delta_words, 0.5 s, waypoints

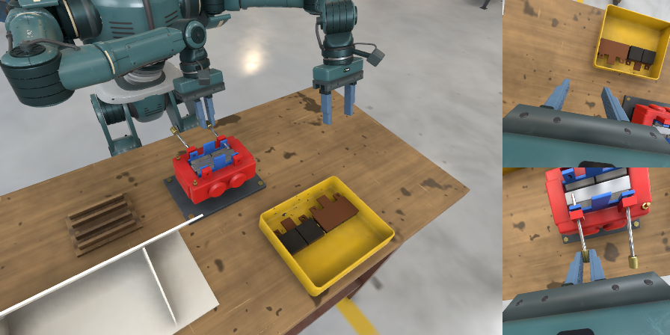R -77 504 601, 19 94 -27, -83 0 -56, 13. L 238 435 573, 21 93 -31, -83 1 -55, 60. Base. Camera 1480, 5 74 67, 100 -7 0

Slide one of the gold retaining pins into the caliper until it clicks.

R right 30 down 1 near 45 tipnear 1 close 13 L right 1 down 1 near 1 tipaway 0 B500500500
